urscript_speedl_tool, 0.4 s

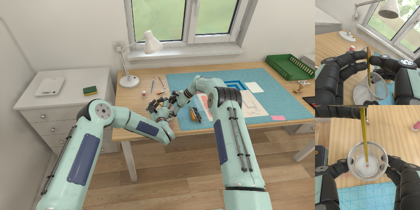R 72 790 753, -59 81 3, 5 0 100, 72, tips 0 -49 177, 15 45 178, -15 46 178. L -5 701 747, -14 12 98, 79 -58 18, 2, tips 0 15 158, 15 -10 160, -15 -10 160. Camera 855, 0 70 71, 100 0 0

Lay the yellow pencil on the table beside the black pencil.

speedl(in_tool([0.000, 0.000, 0.000, 0.00, 0.00, 0.00]), a=5) # right
rq_move(159) # right
set_thumb([0.000, 0.000, 0.000]) # right
set_index([0.000, 0.000, 0.000]) # right
set_middle([0.000, 0.000, 0.000]) # right
speedl(in_tool([0.159, 0.018, -0.023, 0.00, 0.00, 0.00]), a=5) # left
rq_move(255) # left
set_thumb([0.000, 0.000, 0.000]) # left
set_index([0.000, 0.000, 0.000]) # left
set_middle([0.000, 0.000, 0.000]) # left
